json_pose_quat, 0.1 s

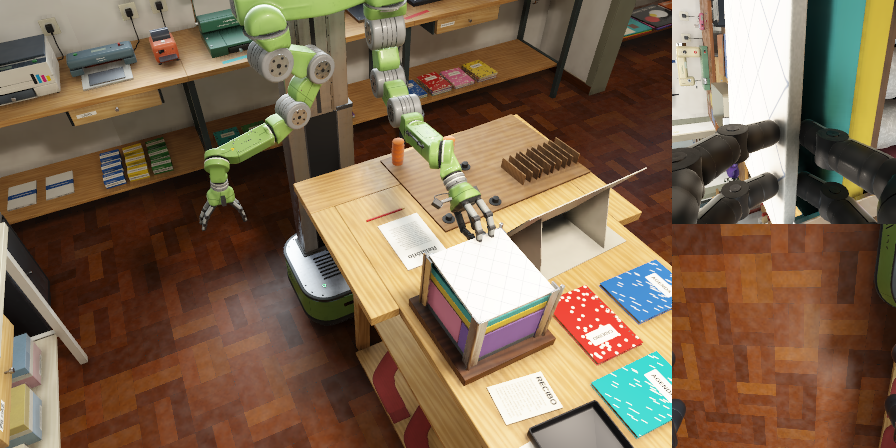R 128 -474 806, 2 -13 -99, 0 99 -13, 126, tips 18 -74 147, 18 74 147, -18 74 147, -18 -74 147. L 815 106 1090, 89 -1 -45, -45 -1 -89, 8, tips 19 14 147, 18 -10 146, -18 -10 145, -18 13 147. Base. Camera 1530 -565 2070, -67 25 -70, 40 92 -6
{"right": {"position": [0.128, -0.474, 0.806], "rotation": [0.012, -0.001, 0.998, -0.067], "gripper": 0.126, "thumb": [0.018, -0.074, 0.147], "index": [0.018, 0.074, 0.147], "middle": [-0.018, 0.074, 0.147], "ring": [-0.018, -0.074, 0.147]}, "left": {"position": [0.815, 0.106, 1.090], "rotation": [0.365, -0.602, 0.602, -0.375], "gripper": 0.008, "thumb": [0.019, 0.014, 0.147], "index": [0.018, -0.010, 0.146], "middle": [-0.018, -0.010, 0.145], "ring": [-0.018, 0.013, 0.147]}, "base": [0.000, 0.000, 0.000]}

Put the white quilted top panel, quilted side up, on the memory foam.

{"left": {"position": [0.808, 0.106, 1.089], "rotation": [0.364, -0.603, 0.603, -0.374], "gripper": 0.010, "thumb": [0.019, 0.015, 0.147], "index": [0.018, -0.012, 0.146], "middle": [-0.018, -0.012, 0.145], "ring": [-0.018, 0.014, 0.147]}}
